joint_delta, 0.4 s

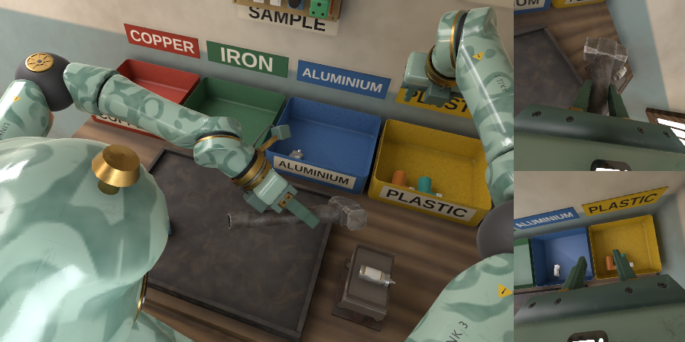R joints 121 25 -101 54 -108 82 -3, 737 -218 253, 50 7 -86, 16 -99 1, 48. L joints 111 22 -103 109 -100 34 48, 462 -102 142, 12 -75 -65, -59 -58 56, 30. Torso joints 261. Base. Camera 86 -189 711, 58 29 -76, 45 -89 0

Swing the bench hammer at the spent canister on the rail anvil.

R500501500503499500502500 L516474462556166608802471 B500500500
